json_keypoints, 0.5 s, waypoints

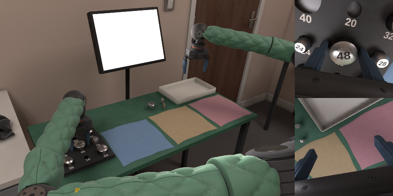R 893 30 202, 0 0 -100, 0 -100 0, 110. L 636 675 33, 0 0 -100, 26 -96 0, 59. Base. Camera -248 696 727, 83 -29 -48, -31 -95 4
{"right": {"points": [892.6, 29.8, 322.4, 892.5, 94.5, 202.2, 892.5, -35.5, 202.5]}, "left": {"points": [635.6, 675.1, 153.0, 646.1, 637.3, 33.0, 625.4, 713.0, 33.0]}, "base": [0.0, 0.0, 0.000]}

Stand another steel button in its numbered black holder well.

{"right": {"points": [892.8, 29.9, 322.0, 892.8, 94.7, 201.9, 892.7, -35.3, 202.1]}, "left": {"points": [635.1, 675.2, 167.8, 645.8, 636.9, 47.8, 624.8, 713.6, 47.8]}}
